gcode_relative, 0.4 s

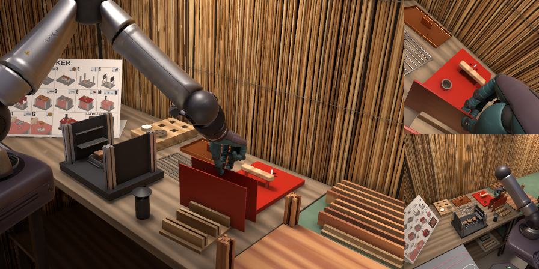R 477 -346 133, 4 0 -100, 97 -23 4, 0, tips 15 36 124, 24 51 126, 6 52 125, -10 40 65, -22 39 59. Base. Camera -473 -705 654, 84 37 -39, 41 -91 2

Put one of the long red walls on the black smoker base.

G91 G1 X-1.8 Y15.4 Z75.0 A-0.7 B0.0 C-0.5 S0.0
M100 (thumb) 1.0 8.1 -3.3
M100 (index) -0.7 -4.8 -1.5
M100 (middle) -0.9 -4.7 -2.0
M100 (ring) 0.0 0.1 -2.5
M100 (little) 0.5 -0.2 -2.5
